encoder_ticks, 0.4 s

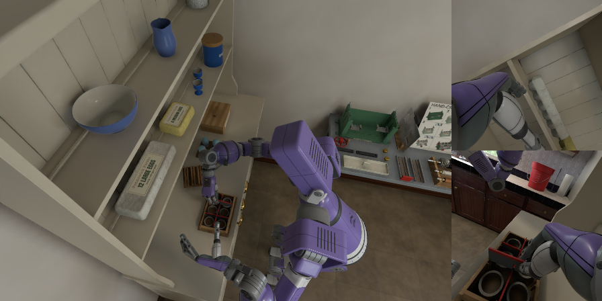R joints 85 24 -49 87 96 -87 -33, 468 1 88, -26 9 -96, -1 100 10, 0, tips 15 40 124, 23 53 126, 7 53 126, -10 43 56. L joints 41 43 35 141 68 -68 109, 439 258 394, 54 -84 11, -84 -53 12, 96, tips 15 12 123, 21 -106 124, 4 -106 125, -13 -107 122. Torso joints 425. Base. Camera 294 497 1197, 14 -58 -80, -97 -24 0
3015,2322,1486,3037,3141,1057,1668,0,15,40,124,23,53,126,7,53,126,-10,43,56,2518,2538,2449,3653,2822,1275,3287,96,15,12,123,21,-106,124,4,-106,125,-13,-107,122,425,0,0,2048

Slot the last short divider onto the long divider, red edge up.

3000,2323,1485,3032,3135,1067,1648,0,17,57,118,21,45,122,6,44,121,-10,42,57,2518,2538,2450,3653,2822,1275,3287,96,15,12,123,21,-106,124,4,-106,125,-13,-107,122,425,0,0,2048
